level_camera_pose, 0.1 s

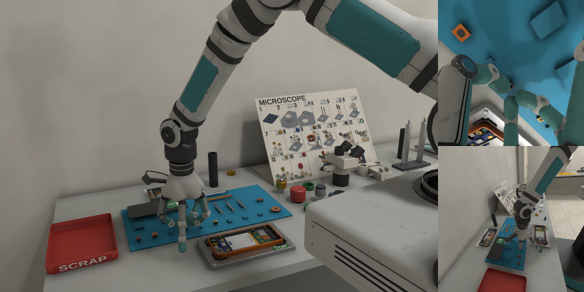R -103 476 830, -1 100 3, 94 0 33, 12, tips 0 -16 130, 110 -36 132, 8 11 131, -8 11 131, -110 -36 131. Base. Camera 501, -1 31 95, 100 4 0
R474619458499600503594500533012t500500500i500500500m500500500r500500500l500500500 B500500500

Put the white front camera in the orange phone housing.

R474621458499600503594500533015t500500502i503499497m502502501r499502501l497499497
